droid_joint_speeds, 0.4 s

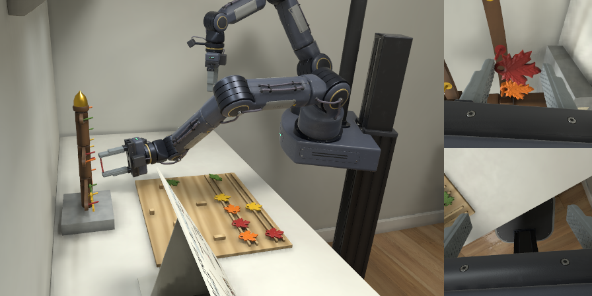R joints -30 37 4 89 -21 67 44, 446 3 286, 0 0 -100, 0 -100 0, 110. L joints 35 78 29 76 4 -70 43, 703 403 104, 81 57 -12, -11 -5 -99, 53. Torso joints 574. Base. Camera 252 1440 591, 9 -93 -36, -99 -12 6

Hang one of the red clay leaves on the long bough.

[0.00, 0.00, 0.00, 0.00, 0.00, 0.00, 0.00, 0.00, -0.03, 0.00, 0.01, -0.15, 0.04, 0.13, -0.04, 0.57, 0.000, 0.000, 0.000, 0.000]
